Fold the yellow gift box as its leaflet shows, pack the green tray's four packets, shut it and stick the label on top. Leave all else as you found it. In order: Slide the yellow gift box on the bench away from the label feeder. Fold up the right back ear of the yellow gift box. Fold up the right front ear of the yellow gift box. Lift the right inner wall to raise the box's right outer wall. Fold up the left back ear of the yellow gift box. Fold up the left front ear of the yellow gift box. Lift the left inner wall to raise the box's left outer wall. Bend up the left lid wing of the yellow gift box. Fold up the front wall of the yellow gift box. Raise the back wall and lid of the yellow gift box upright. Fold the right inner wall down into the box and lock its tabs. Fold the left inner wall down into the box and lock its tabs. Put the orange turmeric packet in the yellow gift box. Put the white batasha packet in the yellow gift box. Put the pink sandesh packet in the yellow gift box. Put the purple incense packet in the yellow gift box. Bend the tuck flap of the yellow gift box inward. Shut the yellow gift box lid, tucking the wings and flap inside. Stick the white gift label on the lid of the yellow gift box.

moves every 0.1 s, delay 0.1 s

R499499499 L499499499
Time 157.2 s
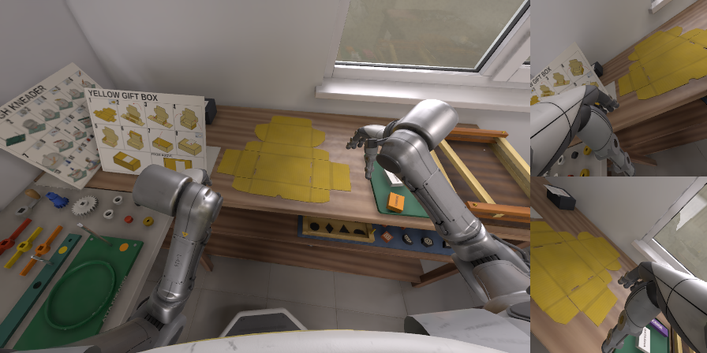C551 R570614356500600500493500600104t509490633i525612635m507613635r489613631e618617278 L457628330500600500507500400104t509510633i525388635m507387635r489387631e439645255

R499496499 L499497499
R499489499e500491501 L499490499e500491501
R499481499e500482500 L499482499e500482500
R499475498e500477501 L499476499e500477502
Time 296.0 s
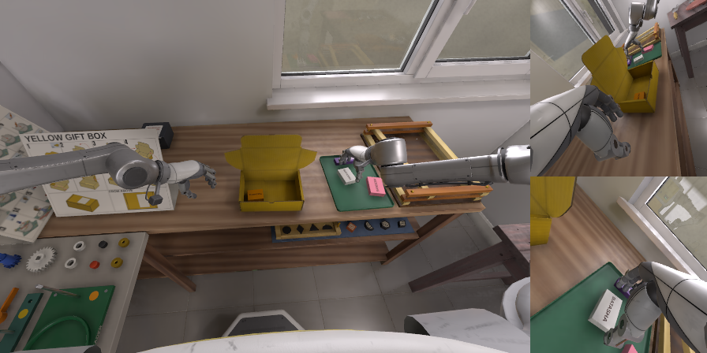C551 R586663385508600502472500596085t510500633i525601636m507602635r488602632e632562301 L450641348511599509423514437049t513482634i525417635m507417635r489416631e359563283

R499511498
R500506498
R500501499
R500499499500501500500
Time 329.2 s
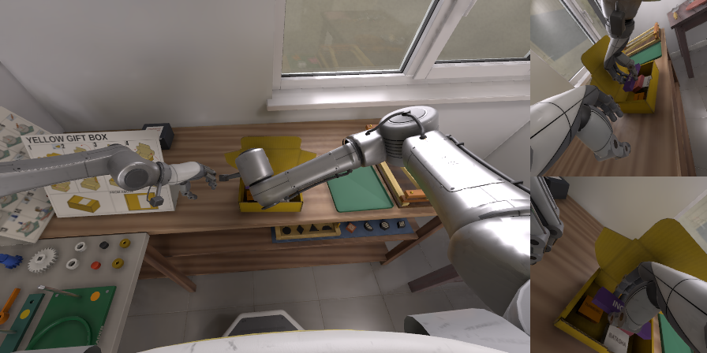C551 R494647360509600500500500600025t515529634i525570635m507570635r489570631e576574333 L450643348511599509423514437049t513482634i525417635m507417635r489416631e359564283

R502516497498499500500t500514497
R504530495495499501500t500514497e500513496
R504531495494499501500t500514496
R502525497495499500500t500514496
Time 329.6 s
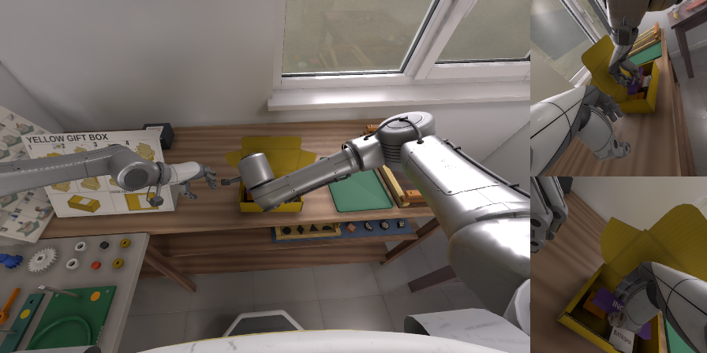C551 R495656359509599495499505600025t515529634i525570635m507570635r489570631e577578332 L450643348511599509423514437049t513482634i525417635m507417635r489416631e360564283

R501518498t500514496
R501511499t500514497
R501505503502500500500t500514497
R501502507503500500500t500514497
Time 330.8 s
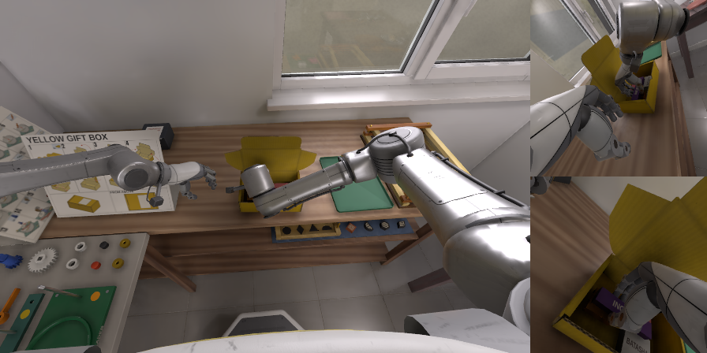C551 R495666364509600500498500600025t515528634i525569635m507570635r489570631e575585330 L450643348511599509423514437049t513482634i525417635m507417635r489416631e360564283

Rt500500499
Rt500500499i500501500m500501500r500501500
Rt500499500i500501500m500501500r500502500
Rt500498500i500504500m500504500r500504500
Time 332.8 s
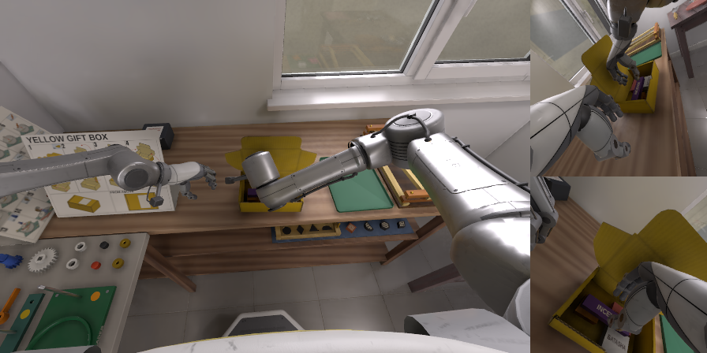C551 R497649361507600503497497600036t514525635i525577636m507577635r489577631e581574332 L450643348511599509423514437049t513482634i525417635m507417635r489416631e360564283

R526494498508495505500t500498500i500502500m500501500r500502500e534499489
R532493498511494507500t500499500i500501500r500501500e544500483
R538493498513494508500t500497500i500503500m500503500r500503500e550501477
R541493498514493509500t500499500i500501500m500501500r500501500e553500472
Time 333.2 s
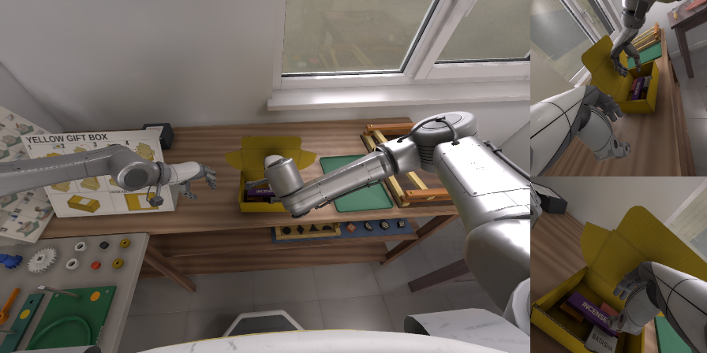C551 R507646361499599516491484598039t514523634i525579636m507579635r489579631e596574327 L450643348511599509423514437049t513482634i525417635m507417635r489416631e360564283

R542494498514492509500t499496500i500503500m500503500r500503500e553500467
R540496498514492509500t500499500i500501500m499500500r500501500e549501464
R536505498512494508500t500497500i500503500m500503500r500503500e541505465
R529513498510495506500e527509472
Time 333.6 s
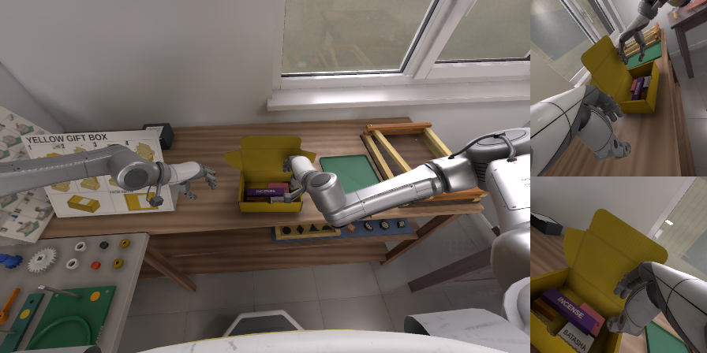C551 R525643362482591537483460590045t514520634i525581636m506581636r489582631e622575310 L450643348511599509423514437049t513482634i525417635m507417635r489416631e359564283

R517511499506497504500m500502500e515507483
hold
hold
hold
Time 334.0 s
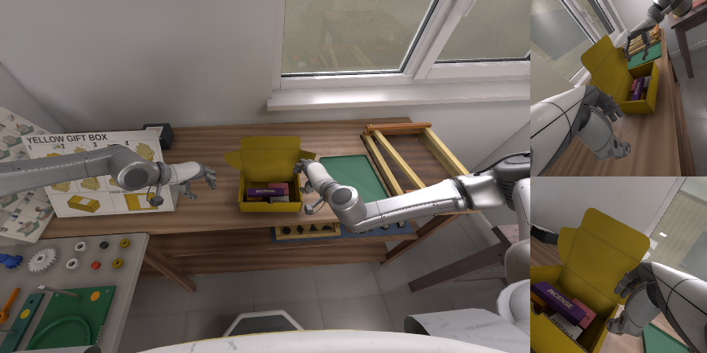C551 R531646362477587543482453586048t513519634i525583636m506583636r489584631e625576305 L450643348511599509423514437049t513482634i525417635m507417635r489416631e359564283

hold
L505496499500500498500
L515489500502501495500e502500504
L527480501504503490500e504500507
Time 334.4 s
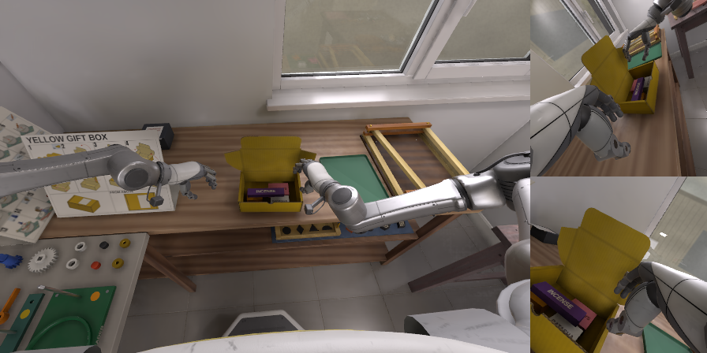C551 R531646362477587543482453586049t513519634i525583636m506583636r489584631e625576305 L451642348512599509423515437049t513482634i525417635m507417635r489416631e359564283

L538469502506503484500e506503508
L546458505508501480500e507503510
L549449509510499477500e509505512
L546442514512495475500e511508513
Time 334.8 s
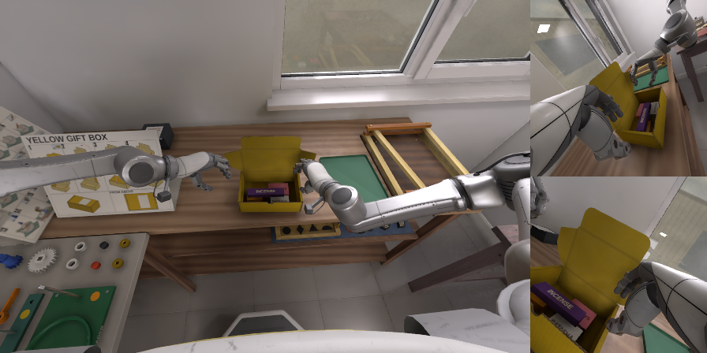C551 R531646362477587543482453586049t513519634i525583636m506583636r489584631e625576305 L466629350533593516427536442049t513482634i525417635m507417635r489416631e361563287

L538439521512490475500e511508513
L527442527510484477500e513511514
L514450531508479481500e513510514
L501465534504474487500e514508515
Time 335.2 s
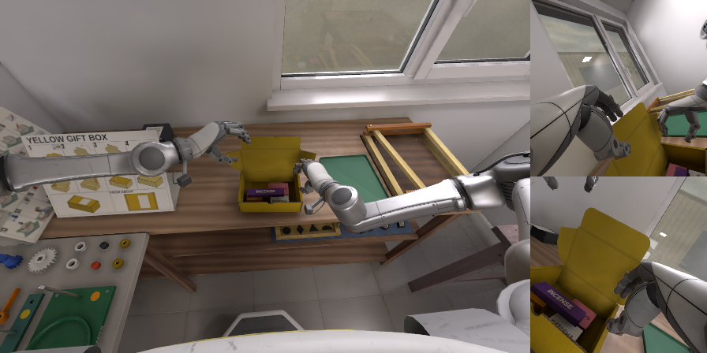C551 R531647362477587543482453586049t513519634i525583636m506583636r489584631e625576305 L483603360559573536453567442049t513482634i525417635m507417635r489416631e366564293

L490482534500471494500e515506516
L482499529496471501500e516505516
L477513520492472507500e515504515
L475522511490475512500e514502514
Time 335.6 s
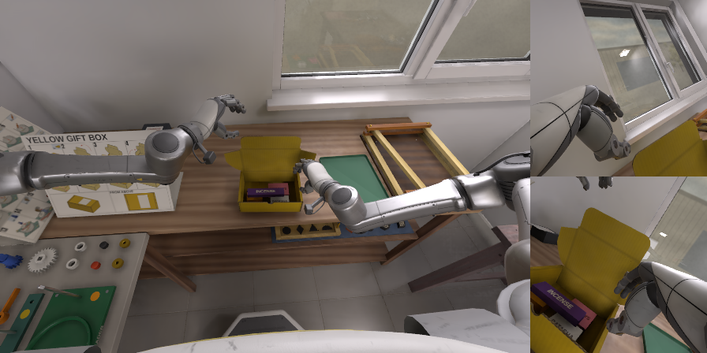C551 R531646362477587543482453586049t513519634i525583636m506583636r489584631e625576305 L480594376547567557486570430049t513482634i525417635m507417635r489416631e371565299

L475527502488479515500e514502513
L477526496487483515500e512501511
L481523492489487514500
L486517491491491511500
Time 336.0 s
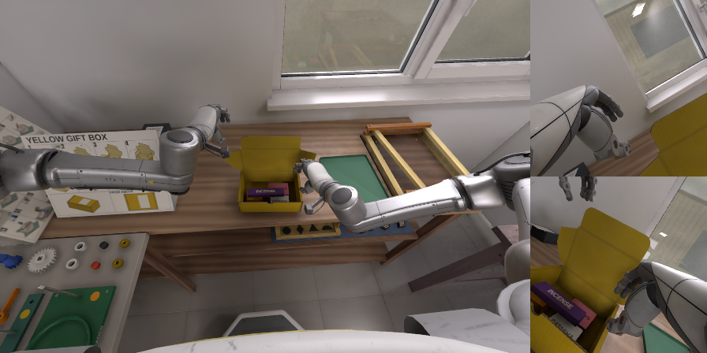C551 R531646362477587543482453586049t513519634i525583636m506583636r489584631e625576305 L468606378514583554498555416049t513482634i525417635m507417635r489416631e376566303

L491510493494495507500
hold
L499500498
L500500499500500501500
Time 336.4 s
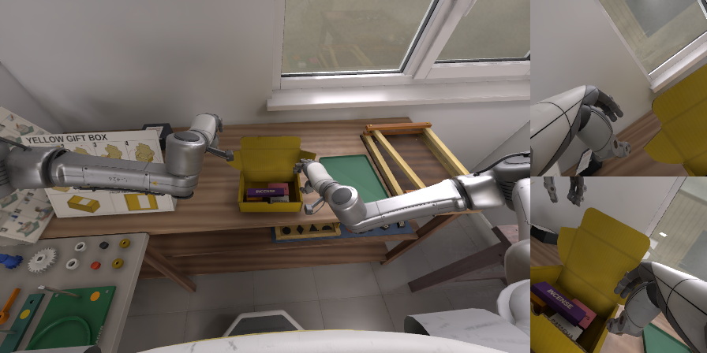C551 R531647362477587543482453586049t513519634i525583636m506583636r489584631e625576305 L463611376501588547500547412049t513482634i525417635m507417635r489416631e378565305

hold
R500500499 L501499499t500498500i500501500m500501500r500501500
R499506499 L516499498t501495500i500505500m500505500r500504500
R499513499 L535499498t501495500r500505500
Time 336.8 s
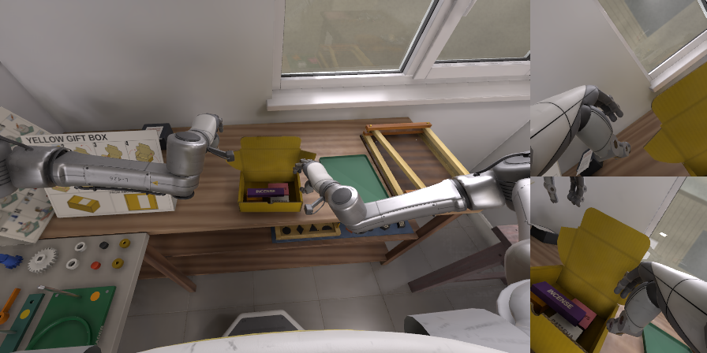C551 R531647362477587543482453586049t513519634i525583636m506583636r489584631e625577305 L463612376500588547499547412048t513481634i525417635m507417635r489416631e379565306

R500514500 L546499498t501495500i500505500m500505500r500505500e539511526
R500511500 L549499498t501496500i500505500m500505500r500505500e541509525
R500507499 L544499499t501496500i500505500m500505500r500505500e540508521
Rt499496500 L536500499t500499500i500501500m500501500r500505500e535507516
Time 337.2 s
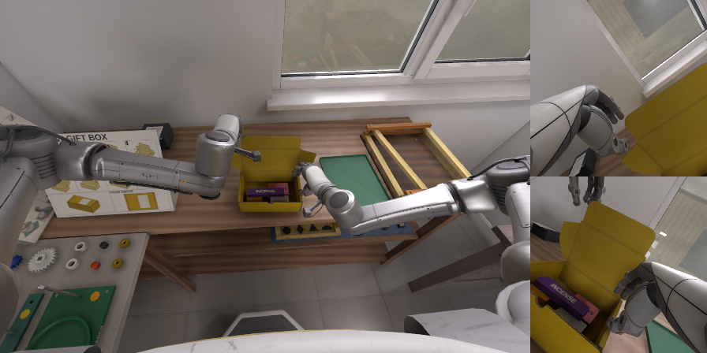C551 R531651362477587542482453587045t514522634i525583636m506583636r489584631e624580305 L484611375500588547499547412034t514475634i525424635m507424635r489424631e398571318

L526500500t500493499i500504499m500502499r500506500e526505511
R499504501t499493501 L517499500t500499500i500503500m500502500r500501500e517502507
Rt499492501 L508499500t501497500i500504500m500505500r500503500
Rt498491501 Lt500498500i500504500r500505500
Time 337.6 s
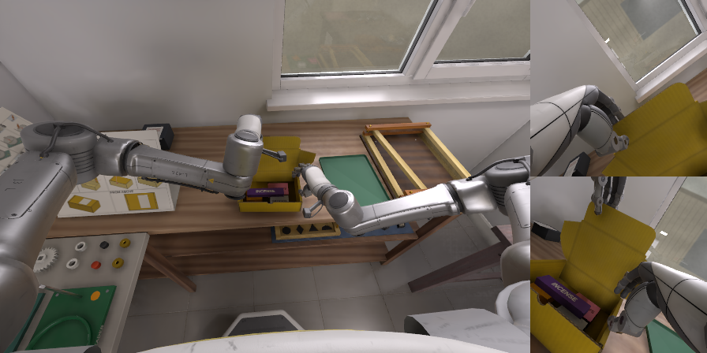C551 R531652362477588542482454587044t514523633i525583636m506583636r489584631e624580305 L494612376500588547499547412027t515470634i525428635m507427635r489429631e405572321

Rt498490501 Lt501497500i500505500m500505500r500505500
Rt498489501 Lt501497500i500504500m500505500r500505500
Rt498489501 Lt500497500i500504500m500505500r500505500
Rt498488501 L499500499t500497500i500505500m500505500r500505500
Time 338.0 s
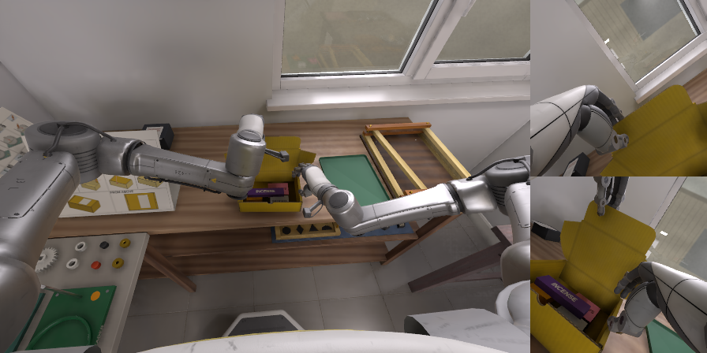C551 R531652362477588542482454587045t514522633i525583636m506583636r489584631e624580305 L494612376500588547499547412019t516468634i525433635m507433635r489434631e406572321

Rt498487501 L499502493506500500500t500497500m500505500r500505500
L499505485513500500500t501497500i500505500m500505500r500505500
Rt498486501 L500505482514500500500t501497500i500505500m500505500r500505500
Rt498486501 L500504484512500500500t501496500i500505500m500505500r500505500e503513497
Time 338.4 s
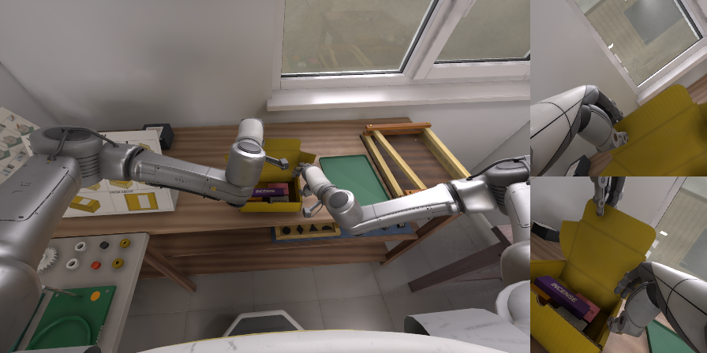C551 R531652362477588542482454587046t514521634i525583636m506583636r489584631e624580305 L494612373500584555499555416009t516464634i525439635m507439635r489440631e406576320

Rt497485501 L500505487511500500500i500505500m500504500r499500500e503511498
Rt497485501 L500505490511500500500t501496501e504511498
Rt497484501 L499507493512500500500t500496499i499503499m500501499r500502499e504512497
L499509495514500500500t501490496i498506497m500503498e505514496
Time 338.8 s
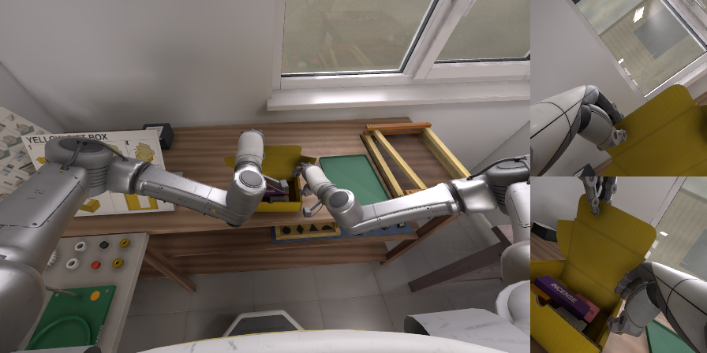C551 R531651362477588542482453587046t514521634i525583636m506583636r489584631e624580305 L494613368500573569499569427002t517461634i525443636m507444636r488442632e408581319

Rt497483500 L499511498515500500500t501485493i498510495m499505497e507514497
L499513501514500500500t501486495i498509496r500504499e508514497
Rt497482500 L500515504513500500500t501488496r500504498e509513497
Rt497481500 L500516507513500500500t500490497i497510496m500506497r500506498
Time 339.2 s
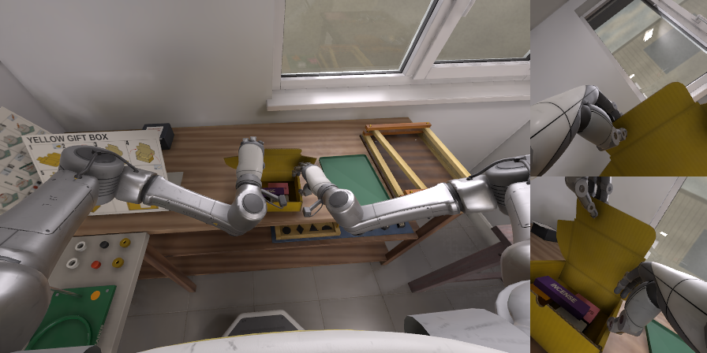C551 R531651363477587542482453587046t514521634i525583636m506583636r489584631e624580306 L494616367501556583500583444000t517457632i525443635m506443635r489442632e410586318

L499519512514500500500t500492497i498511495m500507496e509519494
Rt497480500 L499523516515500500500t499492497r500506497e509526490
L499524518514499500500t499492497r501507497e512525490
L498524517513499501500t499493498
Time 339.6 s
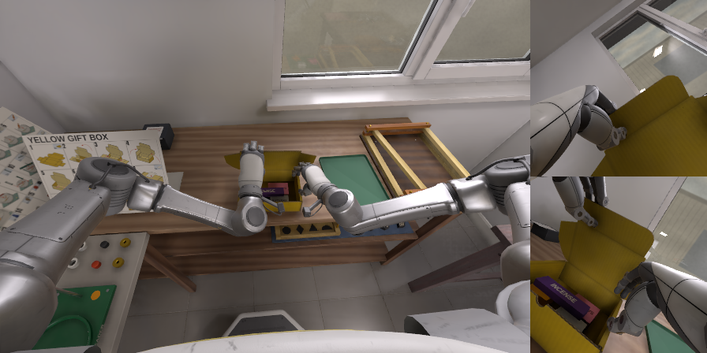C551 R531651363477587543482453586046t514521634i525583636m506583636r489584631e624580306 L495621371501537593500593463000t518456632i525442635m506442635r488441632e414594316

Rt497479499 L498518513509500501500t500490497i498510496m500506497r500505498
Lt500491497
Rt497478499 Lt500493498
Lt500494498r500507497
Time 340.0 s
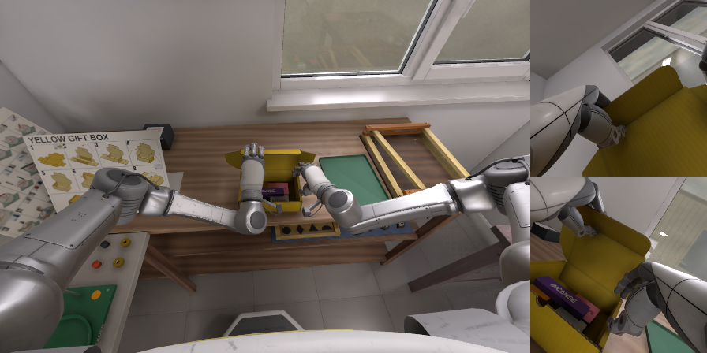C551 R531651363477587543482453586047t514520634i525583636m506583636r489584631e623580307 L495625376501523597500597477000t518452631i526439636m507439636r488438633e418599315

L499509504t500494498
Lt500494498
Lt500495498i497512496m499509497r501506498
L499504501494500500500t500498500i499505499m499504499r500503499
L499498497488500500500t500501500i500501500m500500499r499500500
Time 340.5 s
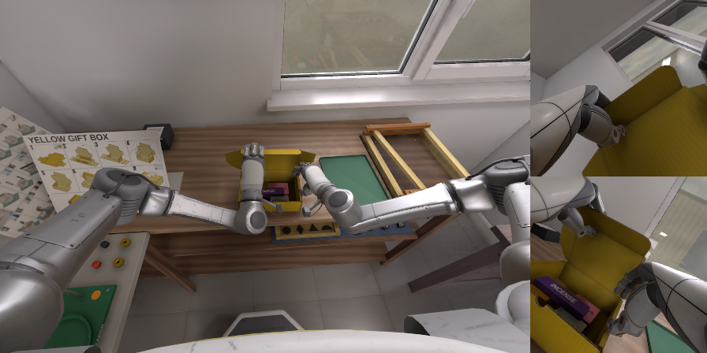C551 R531651363477587543482453586048t514519634i525583636m506583636r489584631e624580307 L495625376501524597500597476000t519451631i526438637m507437637r488437633e417598315

Rt497480499 L499492495485499500500i500500499r499500500
L499488493484499500500t500501500i500499500m500499500r500499500e488487503
Rt497481499 L499485493485500500500r501498500e489485504
Rt497484500 L499485493486500499500t500500499i500497500m500497500r500497500e489487503
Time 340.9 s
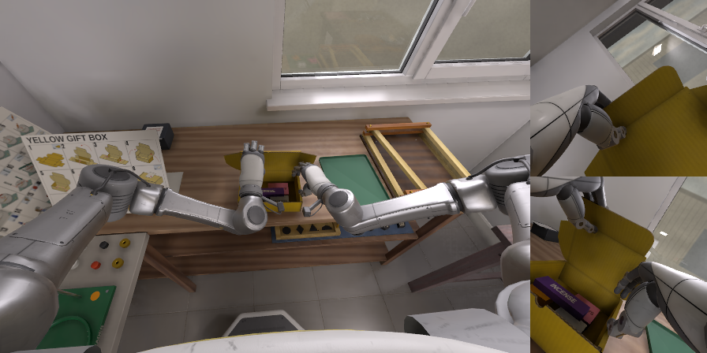C551 R531651362477588542482453587049t513518633i525583636m506583636r489584631e624580305 L495623372500543590500590457002t518456632i527437636m507437636r488437633e413595314

Rt498485500 L500486494486500499500t499506500i500493499m500493500r500494499e491488503
Rt498486500 L500487496486500500500t498514501i499490498m500491499r500492498
Rt498487500 L500491497490500500500t497517502i499490499m500490499r501492498
Rt498488500 L498496498t499507502i499501500m500500499r501500499
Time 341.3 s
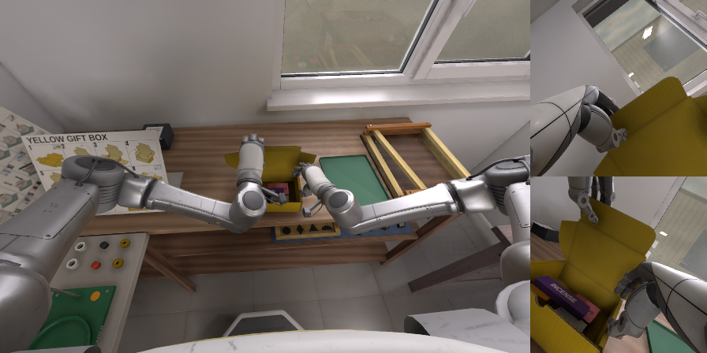C551 R531651362477587542482453587048t514519632i525583636m506583636r489584631e624580305 L495618370500562579500579438015t517462632i526430636m507430636r488430632e408589315

Rt498488500 L482499499498501500500t499505502i499501501m499500500r500499500
Rt498489500 L462500500496503500500t499506501i499498500m499497500r500496500e460483489
R499499498t498490500 L451499500494505499500t499509500i500492500m500492500r500492500e447474483
R500494498t498491501 L449498500493506498500t498511500i500490500m500490500r500490500e445472477
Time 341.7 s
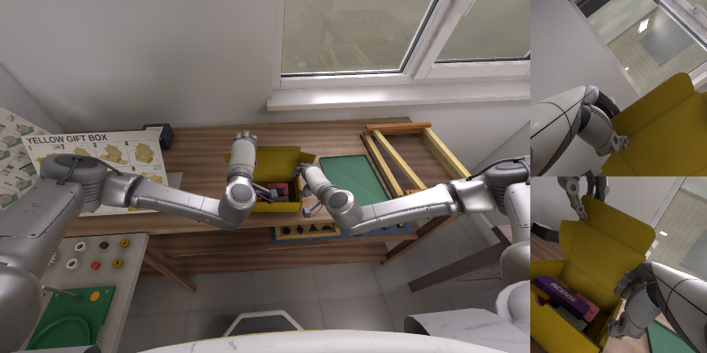C551 R530652362476587542482453587048t514519631i525583636m506583636r489584631e623580305 L487617369502567574498574433030t515473634i525427636m506427636r489426631e399585313

R503491499t499494501 L455499501493506498500t499507500i500492500e452472476
R507492498t500499500 L462499503493505498500m500496500r500496500e461473478
R514493498t501505501 L469500510492505499500t500500499e470473482
R521495498t501506502 L475503517491507499500t500499500e477473486
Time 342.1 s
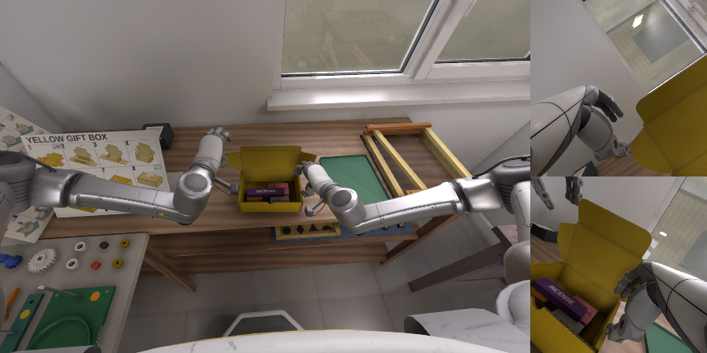C551 R532649361477587543482453587055t512512632i525583636m506583636r489584631e626578304 L468617370510574566494567426050t513483634i525417636m506417636r489417631e378573303

R528495498 L480504526490508498500e484474491
R534494498 L483506531489508498500e491478496
R533492501 L487505529490507498500
R527490505 L490504523492506498500
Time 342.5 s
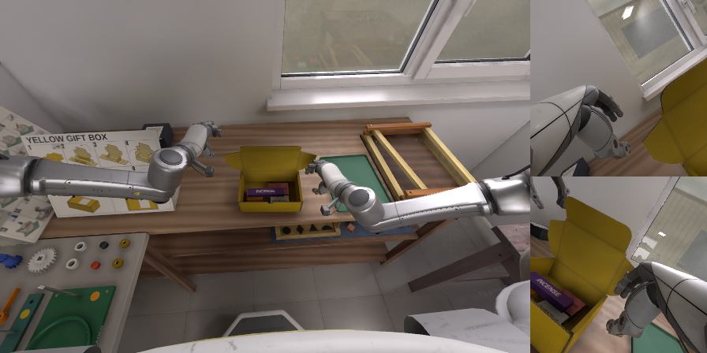C551 R544646361477587543482453586050t513517634i525583636m506583636r489584631e634571297 L459620380518583553487555418049t513482634i525416636m507416636r489416631e371562299

R519487513e507483495 L494506517494505499500
R512485521e502484502 L498510512496503499500
R509481530e498484507 L502515509
R507477537e496483510 L505519507
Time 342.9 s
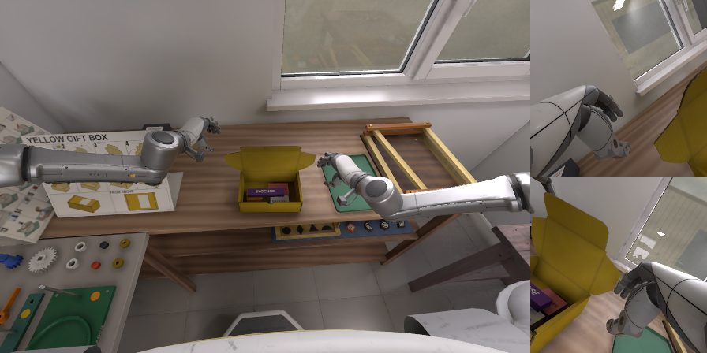C551 R553642367477587543482453586050t513518634i525583636m506583636r489584631e637564294 L456623388523587543481547414049t513482634i525416636m507416636r489416631e371560300

R505478535 L504514503
R502482529 L502505500
R496484526
R490486526
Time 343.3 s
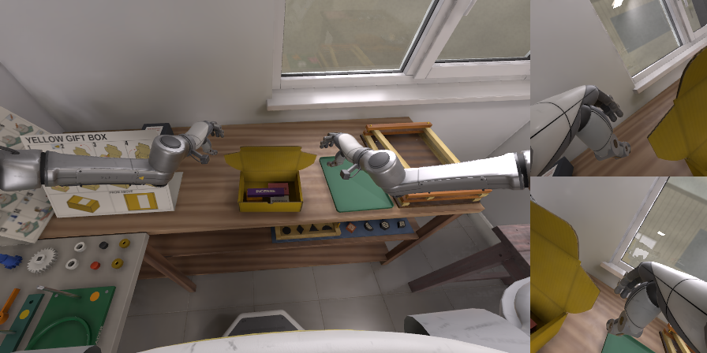C551 R556633381477588542482453587050t513518634i525583636m506583636r489584631e636558297 L458629390523588542481547414049t513482634i525416636m507416636r489416631e373565301

R491491518
R496496507
hold
hold
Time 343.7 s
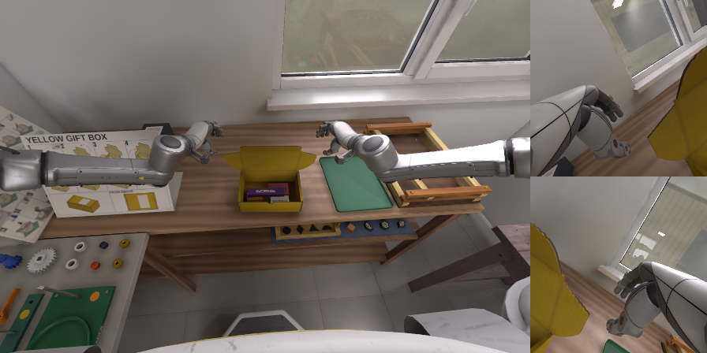C551 R553629390477588542482453587049t513518634i525583636m506583636r489584631e633557301 L458629390523587542482547414049t513482634i525416636m507416636r489416631e374565301

hold
hold
hold
R499500498 L498500499
Re498497503
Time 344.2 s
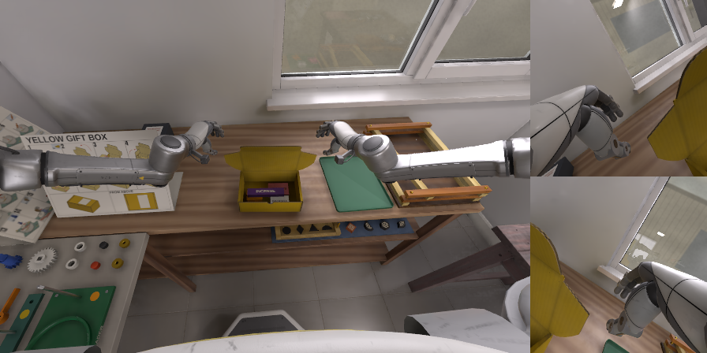C551 R553629390477587543482453586049t513518634i525583636m506583636r489584631e633557301 L458629390523587543481547414049t513482634i525416636m507416636r489416631e373565301

hold
hold
hold
R499508479 L505487481505496501500t501497500i500503500m500503500r500503500e499498499
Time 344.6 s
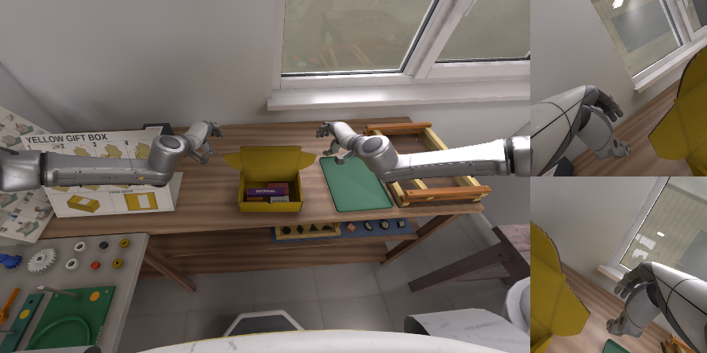C551 R553629389477587543482453586049t513518634i525583636m506583636r489584631e633556302 L458629390523587543481547414049t513482634i525416636m507416636r489416631e373565301

R497518460 L509476463509491503500t501494500i500505500m500505500r500505500e498498498
R497522452 L511474457510490503500i500505500m500505500r500505500e499501499
R497522453 L512477460510491503500t501495500i500506500m500505500r500505500e503507502
R497519461 L513482469509492503500t500497499i500502499m500501499r500504500e510511507
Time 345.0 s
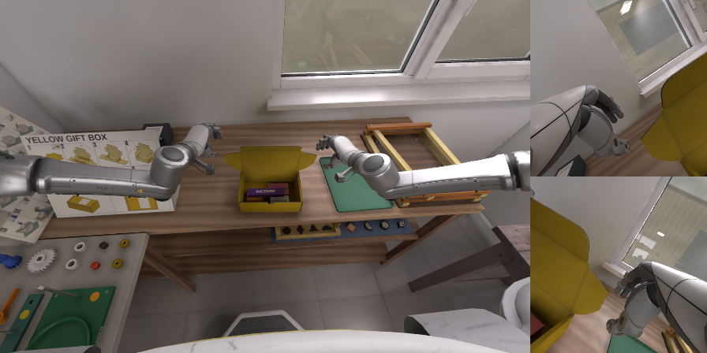C551 R552636376477587543482453586049t513518634i525583636m506583636r489584631e635560298 L460621379516583553489555418040t514477634i525421636m507421635r489421631e372564300

R495517469 L515487477507492503500t501485496i499508498m500505498e516514512
R489514477 L522492485507492502500t500499500i500502500m500502500e526521518
R482511485 L530496491507493502500t500492499i500505500m500503500e535524523
R474508493 L540498495506495502500t499506502i500497501m500499501e545524526
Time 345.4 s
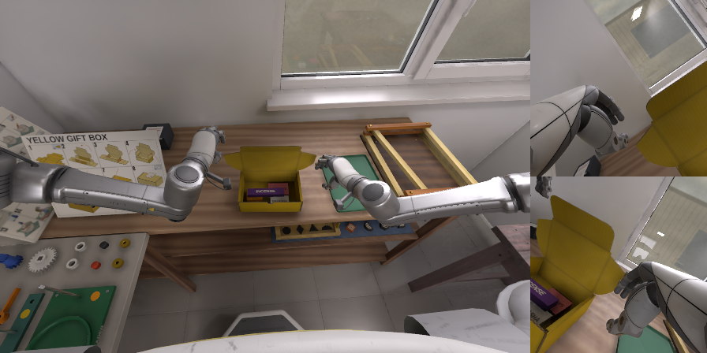C551 R549644362477587543482453586049t513518634i525583636m506583636r489584631e636566295 L467615369506576564496565424025t516467632i524427634m506426634r489425631e378571304

R469507498 L547499497504496502500i500498501m500500501e550522526
R470505500 L545500498e547517522
R474504500 L540499498t500499500i500502500m500501500r500502500e539513516
R481503500 L528498498t501495500i500506500m500505500r500505500e528506511
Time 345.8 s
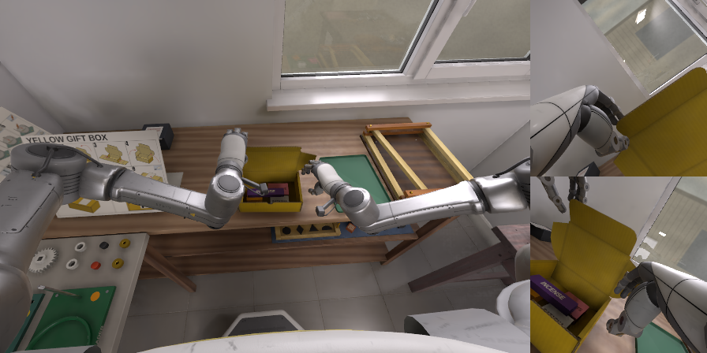C551 R537647361477587543482453586049t513518634i525583636m506583636r489584631e629574302 L485615368500572569499569428031t515472634i525425636m506425636r489425631e398580314

R487503499 L517499498i500506500m500506500r500505500
R491504499 L507499498t501496500i500506500m500505500r500505500
R495507499 L502499499t501496500i500506500m500506500r500505500
R498510499 Lt501496500i500506500m500506500r500505500
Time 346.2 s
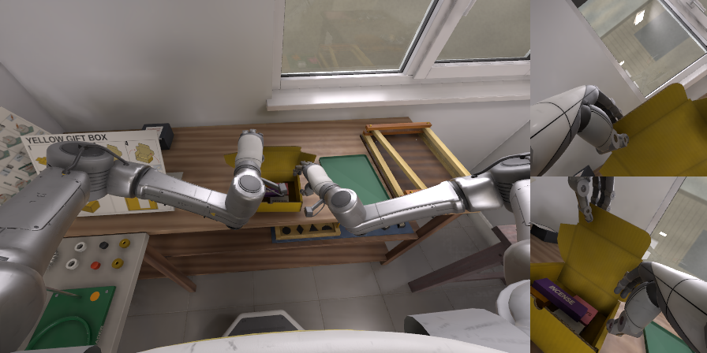C551 R531649361477587543482453586049t513518634i525583636m506583636r489584631e624578305 L494615368500572569499569428020t516468634i525432636m506431636r489430631e407582318

R499510499 Lt501496500i500506500m500506500r500505500
R499508499 Lt501496500i500507499m500506499r500505500
R499507501 Lt501496500i500507499m500506499r500505500
Rt499494501 L498501501t501496500i500506500m500505500r500505500
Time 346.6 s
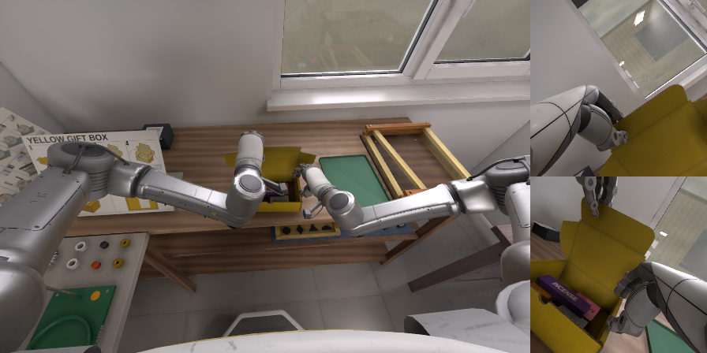C551 R531652361477588542482453587045t514523633i525583636m506583636r489584631e624580306 L494615368501572569499569428007t516462634i525439636m506439635r489437631e407582319

Rt499492501 L498501500501500500500t501496500i500499500m500504500r500505500
Rt499492501 L498504497506500500500t500499500i500500499m500501500r500505500
Rt498491501 L499508494511500500500t501488496i498509496m500503498r500507500
Rt498490502 L499510493512500500500t503475489i497517493m499507496r500505498
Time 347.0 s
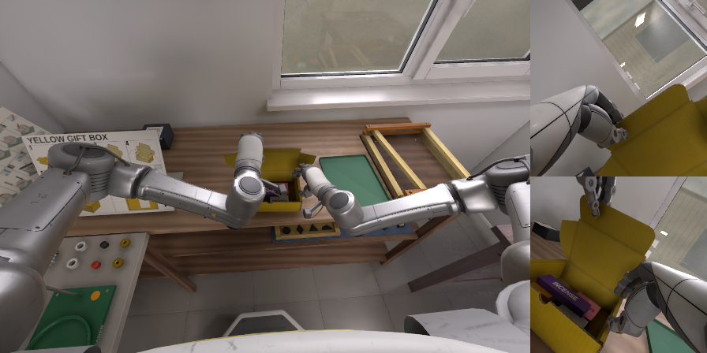C551 R531652361477588542482454587045t514522633i525583636m506583636r489584631e624580306 L494615368500569572499572431001t517459635i525442636m507443636r489442632e407584318

Rt498489502 L499510496511500499500t504466482i496520491m499510494r500508496e507510498
Rt498488501 L499511500510500499500t504467483r500508496
L500511503510500500500t504468484i495520491m500510495r500507497
Rt498487501 L499513507511500500500t503468484i496521490
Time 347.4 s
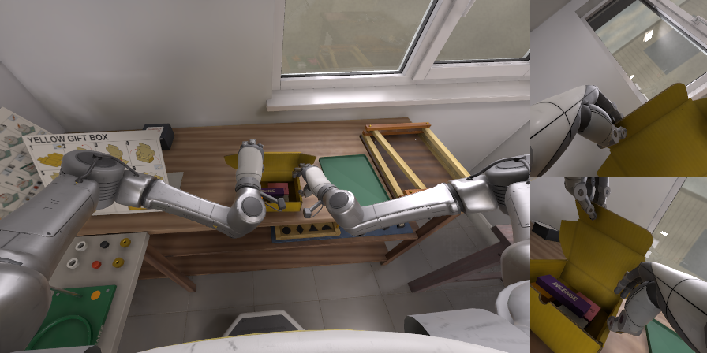C551 R531652362477588542482454587045t514522634i525583636m506583636r489584631e624580306 L494618367501556583500583444000t517457633i524444635m506443634r488443632e409588317

Rt498486501 L499515510512500500500t503468484
Rt498486501 L499517514513500500500t503468484r501507497
Rt497485501 L500518516513500500500t503468483
Rt497484501 L500519518512500500500t503467483e511521491
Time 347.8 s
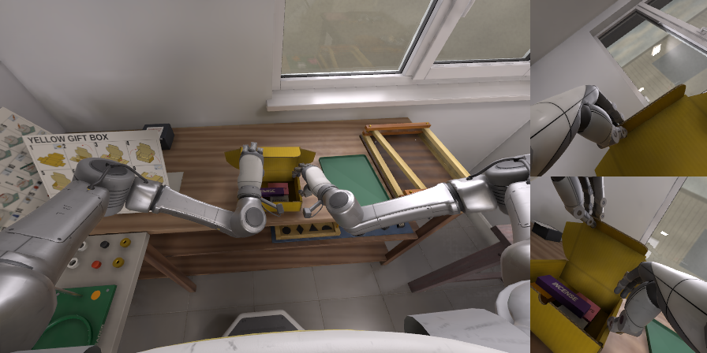C551 R531651362477588542482454587046t514521634i525583636m506583636r489584631e624580306 L494622371501539592499592461000t517458634i525444635m507443634r488444632e413593316

L500519517510500500500t503467483
Rt497484500 L500515510505500500500t504467483r500506497
Rt497483500 L500510504t504467483
Lt504467483
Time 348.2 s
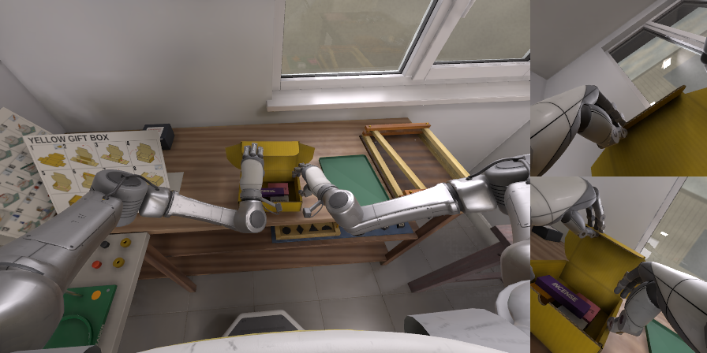C551 R531652362477588542482454587046t514521634i525583636m506583636r489584631e624580307 L494626377501522598500598478000t517458634i525443636m508441635r489443632e418600314

Rt497482500 Lt504467483
Lt504467483
Rt497481500 Lt504467483
Rt497481500 L500506500t503474488i496517492m499509496r500505498
Rt497480500 L500502497492500500500t501491497i499506498m499503499r500502499
L500497495488500500500t500501500i501500500m500499500r500499500
L499494494486500500500i501500500
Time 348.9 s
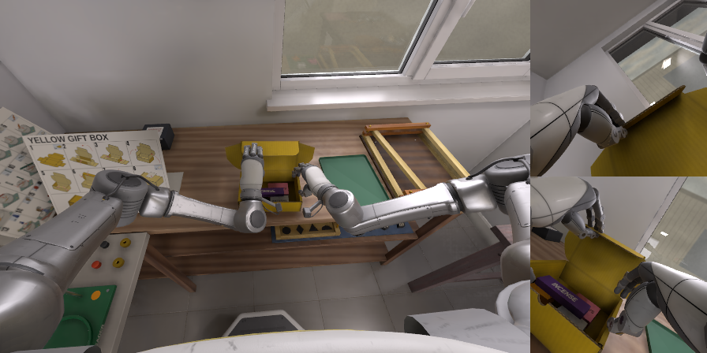C551 R531651362477588542482454587047t514520634i525583636m506583636r489584631e624580306 L494625377501524597500597476000t517458634i523442636m507441635r488443632e417599314

Rt497479500 L499492494487500500500t500501500i500500499
Rt497479499 L500491495488500500500m500499500r500500499
L500491496489500500500t500503500i501498500m500497500r500497499e492490503
Rt497479499 L499491496489500499500t499506500i500492500m500493500r500491500e493489504
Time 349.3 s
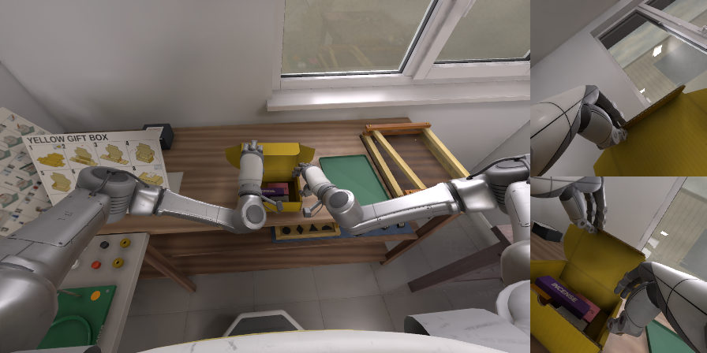C551 R531651362477588542482454587048t513519634i525583636m506583636r489584631e624579306 L494623374500541591499591459004t517460634i525440636m508440635r488441632e412596314

L500491496489500500500t499509500i500487499m500491500r501487500
Rt497481500 L500491496489500500500t498510500i500485498m499490500
Rt497482500 L499492496491500500500t498511500i500489499m499490500r500490500
Rt497483500 L500495497494500500500t499509500i500494500m499492500r500492500
